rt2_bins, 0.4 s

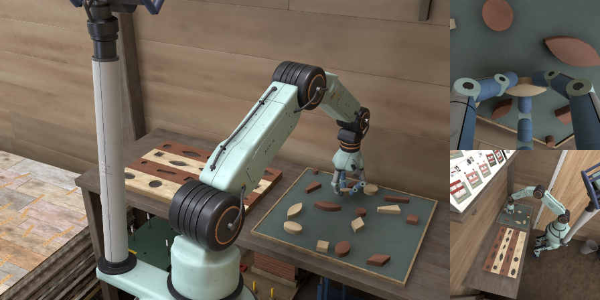R 593 -100 52, 0 0 -100, -7 100 0, 23, tips 0 -19 146, 17 9 146, -19 10 146. Base. Camera -691 -475 904, 74 47 -48, 52 -85 -3

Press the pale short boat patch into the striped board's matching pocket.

0 119 181 143 128 127 106 241 128 128 128 128 129 128 129 128 128 128 128 128
